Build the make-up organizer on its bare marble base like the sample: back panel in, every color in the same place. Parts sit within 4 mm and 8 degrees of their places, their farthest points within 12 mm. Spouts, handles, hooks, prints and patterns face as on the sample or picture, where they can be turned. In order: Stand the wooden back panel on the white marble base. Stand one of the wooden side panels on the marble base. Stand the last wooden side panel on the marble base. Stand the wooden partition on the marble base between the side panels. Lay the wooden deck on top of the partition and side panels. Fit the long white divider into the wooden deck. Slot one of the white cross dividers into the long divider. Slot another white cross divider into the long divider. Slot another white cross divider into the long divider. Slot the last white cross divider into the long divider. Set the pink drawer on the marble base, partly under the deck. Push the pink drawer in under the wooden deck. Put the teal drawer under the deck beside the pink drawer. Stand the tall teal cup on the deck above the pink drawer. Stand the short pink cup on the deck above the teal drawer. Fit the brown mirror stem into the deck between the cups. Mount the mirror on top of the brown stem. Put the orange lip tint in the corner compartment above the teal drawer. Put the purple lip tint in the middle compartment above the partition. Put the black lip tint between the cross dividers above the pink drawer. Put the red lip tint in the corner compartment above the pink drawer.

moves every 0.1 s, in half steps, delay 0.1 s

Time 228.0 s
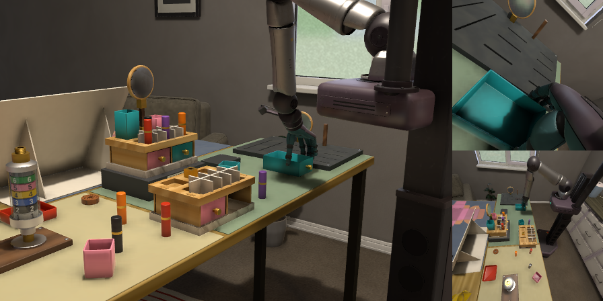C514 R561606648500600500563500577095t515491624i521599625m504602625r487602621l473597606e538469604

Ri500501500m500494500r500494500l500495502
Rm500495500r500494500l499494501
Rt500510502i500495501m500499500r500499500l499504498
Rt500523503i500489502m500497501r500498501
Rt500534502i500484502m500494501r501496501
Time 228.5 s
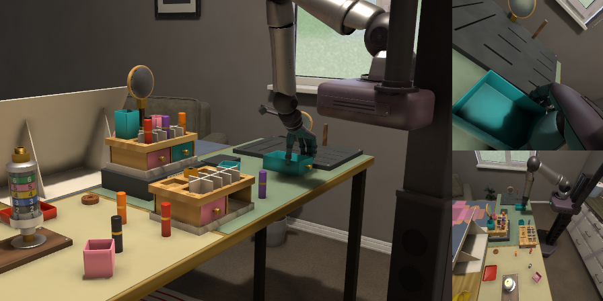C514 R561606648500600500563500577092t515491623i521599625m504598625r487597621l473588609e538469604

Rt500534501i499483502m500491500l500502500
R503496500m500490500
R503486500t500532501i499482502
R503476500
R503466500
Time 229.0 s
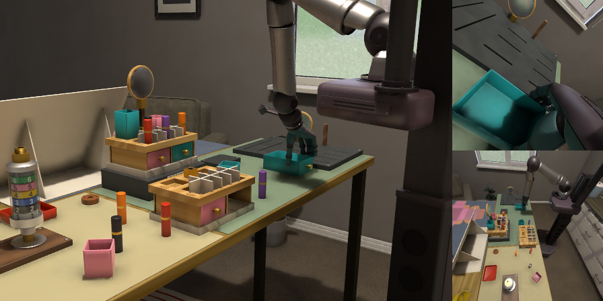C514 R561605648500600500563500577088t515495624i521599625m504599625r487599621l472595607e538467604

R503470500
R500478500
R501490499
hold
hold
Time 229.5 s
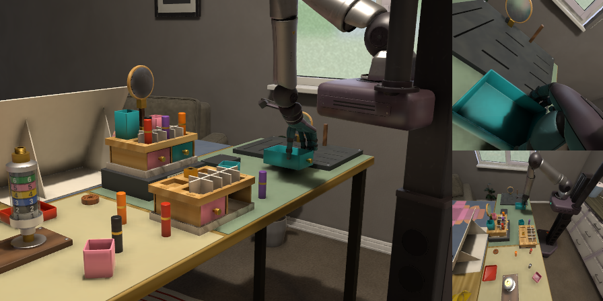C514 R561600649500600500564500577088t515495624i521599625m504599625r487599621l472594607e540464603

R496474496
R485450489t499531501i500482502
R462428473501500501500
R440420456
R418422441
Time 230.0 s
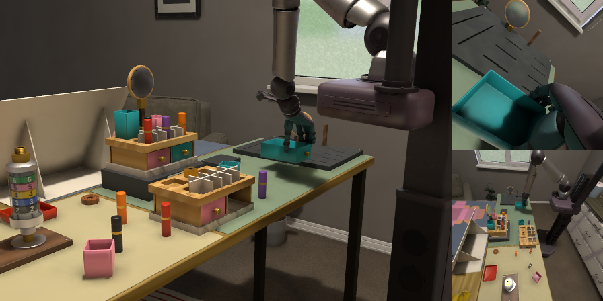C514 R558592646500600500564500577088t515495624i521599625m504599625r487599621l472594607e543457601

R404428433
R395438428500502500500e505454447
R392446425
R389450422
R389454419500502500500
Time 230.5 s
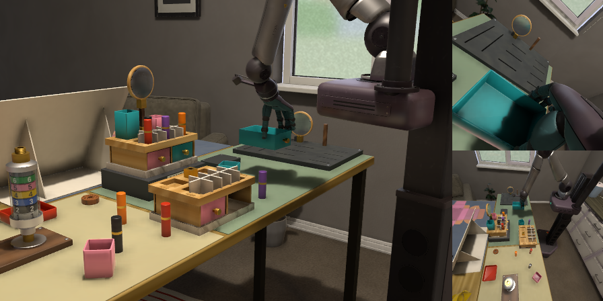C514 R537579632500600501564500577088t515495624i521599625m504599625r488599621l472594607e546445590

R393454415
R397454411
R404452406499502501500e485490454
R414450399
R426448391499504501500
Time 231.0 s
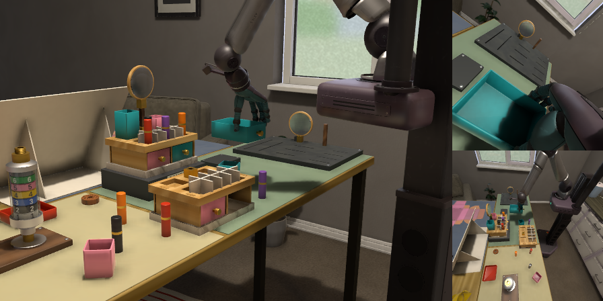C514 R515570615500600501565499576088t515495624i521599625m504599625r488599621l472594607e543442581

R440448382
R457446376
R475446371500502500500
R495446367
R513446368500502500500e520470443
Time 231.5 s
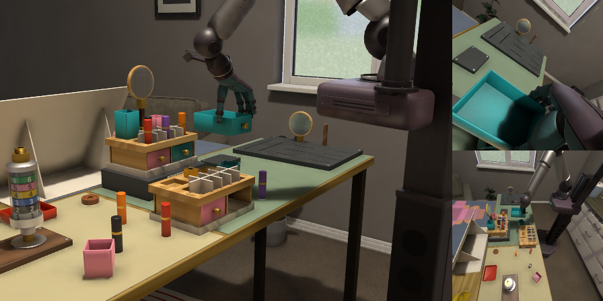C514 R504559590500600501567500575088t515495624i521599625m504599625r488599621l472594607e543439571

R530448370500502500500e528466444
R546452374
R557456376500502500500
R567460377
R572472378500502500500
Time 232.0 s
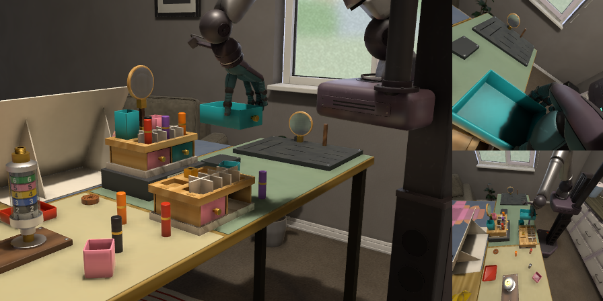C514 R513548561500600501568499574088t515495624i521599625m504599625r488599621l472594607e550431558

R573486377
R570514383499504499500
R568542388e473518453
R560576406e447538448
R549600420500502500500
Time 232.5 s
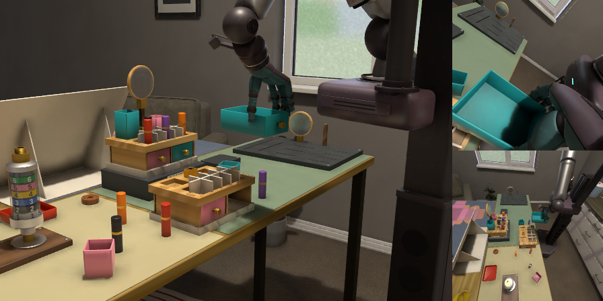C514 R526553537500600501569499572088t515495624i521599625m504599625r488599621l472594607e549431550

R540618439
R531628455500502500500
R523636467
R518638478500502500500
R511634485e420612472
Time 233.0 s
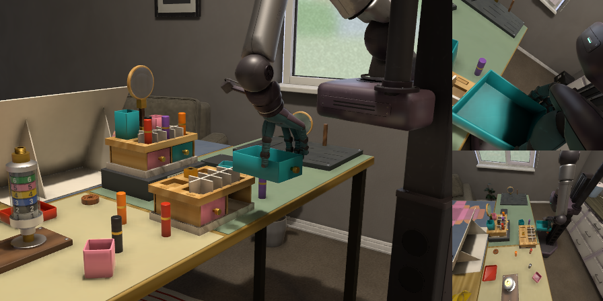C514 R532579527500600502570498571088t515495624i521599625m504599625r488599621l472594607e531449539

R508624491
R507604495
R504580498
R504548498
R503524500499500501500
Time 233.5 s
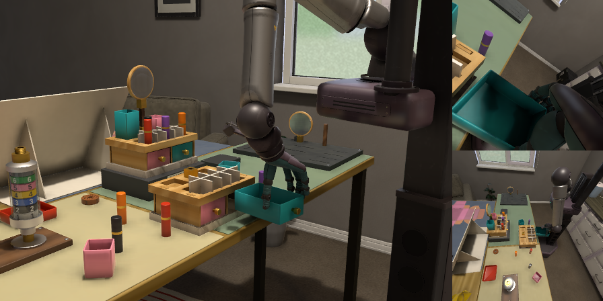C514 R533599526500600502570498571088t515495624i521599625m504599625r488599621l472594607e520467535

hold
hold
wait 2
R497496503
R492494506500502500500t499530501i499482502m501490500r500494501
R485496511
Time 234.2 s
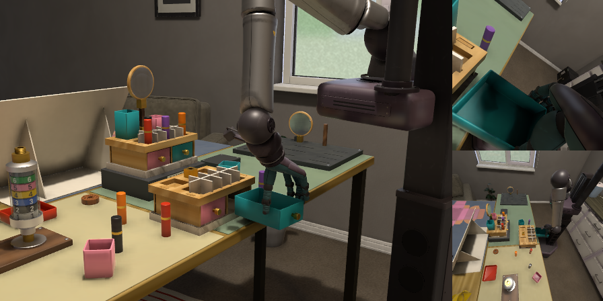C514 R533601526500600501570499571088t515495624i521599625m504599625r488599621l472594607e520468535

R483496512
R485498511
R488498508
R489498503
R489498500
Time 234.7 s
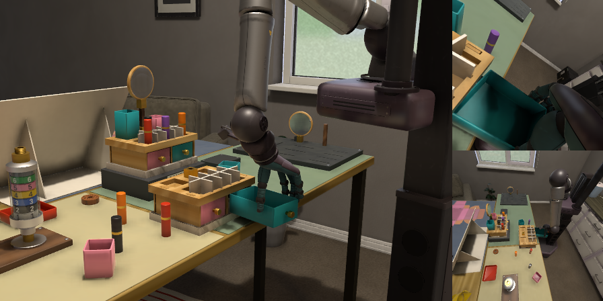C514 R529600528500600501571499570088t514495624i521598625m505599625r487599622l472594607e520468538

R490498499
R492500503
R493500507500498500500
R493498513500496500500
R494498519500490500500
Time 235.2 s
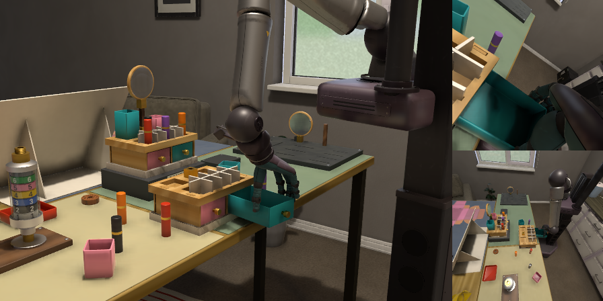C514 R527600529500600501571499570088t515495624i521599625m505599625r487599622l472594607e519468538

R495498523501486501500
R495498526500484503500
R495498526499484501500
R496498519500488500500
hold
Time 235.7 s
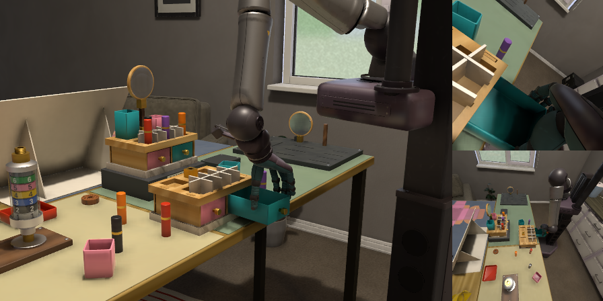C514 R526600533500600501565499576088t514495624i521598625m505599625r487599622l472594607e520467539

hold
hold
R496500507
R488500516
R476500526499498501500e499500510
